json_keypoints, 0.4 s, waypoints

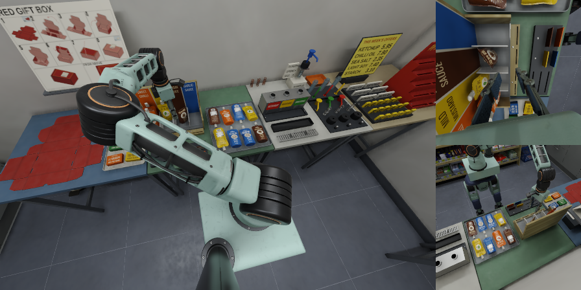R 551 243 182, 0 0 -100, -96 -26 0, 41. Base. Camera -15 121 758, 49 -10 -87, -20 -98 0
{"arm": {"points": [551.5, 243.7, 301.7, 580.7, 251.2, 181.5, 521.6, 235.0, 181.8]}, "base": [0.0, 0.0, 0.000]}

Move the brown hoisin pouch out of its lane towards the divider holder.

{"arm": {"points": [616.2, 209.3, 316.0, 644.8, 225.1, 196.1, 587.5, 194.3, 196.0]}, "base": [0.0, 0.1, 0.000]}
